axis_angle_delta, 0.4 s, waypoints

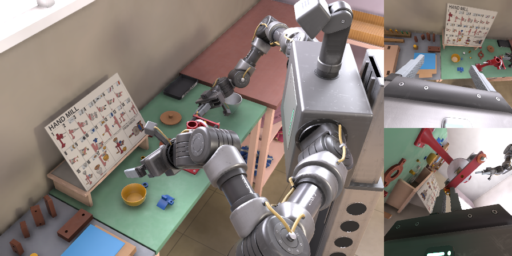R 427 -283 830, 43 90 0, -75 35 56, 12. L 511 272 1116, 60 -45 -66, -60 -80 0, 110. Base. Camera 318 1047 1908, 8 -75 -65, -99 -10 0

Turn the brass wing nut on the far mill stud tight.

right position: -0.1 0.0 -0.1; rotation: 0.42 0.91 0.00 48.6; gripper: 0.7
left position: 0.0 0.0 0.0
base: 0.0 0.0 0.0
